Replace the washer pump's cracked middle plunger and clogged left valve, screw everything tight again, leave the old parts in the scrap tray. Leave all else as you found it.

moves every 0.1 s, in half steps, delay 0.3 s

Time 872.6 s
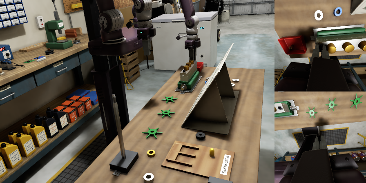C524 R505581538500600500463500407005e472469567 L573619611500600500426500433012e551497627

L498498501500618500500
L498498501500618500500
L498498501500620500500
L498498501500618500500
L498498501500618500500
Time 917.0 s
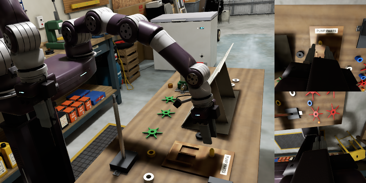C524 R433581391500600500464500407005e400469420 L550630424516598488440500420034e494536466

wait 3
L503518497
L505538493
L505544493
L503534497
L500524500
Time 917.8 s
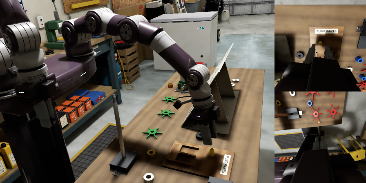C524 R433581391500600500464500407005e401469420 L550632424516598488440500420034e494539466

L498514501
L498504501
L500500503
L500498503500498500466
L498498501
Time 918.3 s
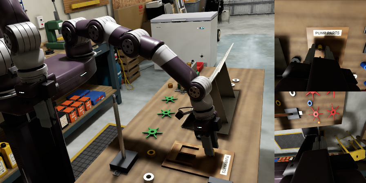C524 R434581391500600500464500407005e400469420 L551641423516598488440500420034e494549466

hold
hold
hold
hold
L497474503500506500500
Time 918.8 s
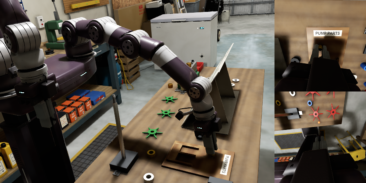C524 R434581391500600500464500407005e401469420 L551641423516598488440500420014e494550466

L497448503500512500500
L498416501501522502500
L497396503503532503500
L493378504503540503500
L484376508503542503500
L453398528503544503500
